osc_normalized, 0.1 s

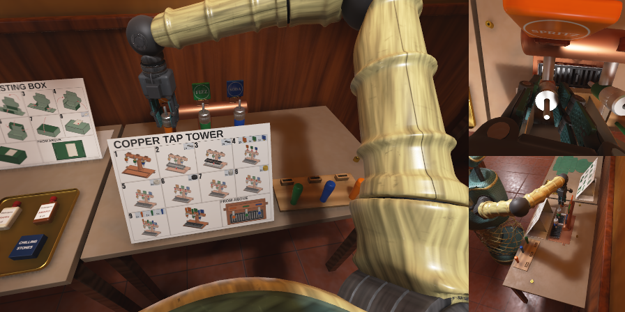R 724 -66 945, 0 0 -100, -43 -90 0, 33. Base. Camera 126 -33 1322, 66 -29 -69, -40 -92 0

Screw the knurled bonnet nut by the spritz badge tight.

[0.000, 0.000, 0.000, 0.000, -0.001, -0.154, 0.57, 0.000, 0.000, 0.000]
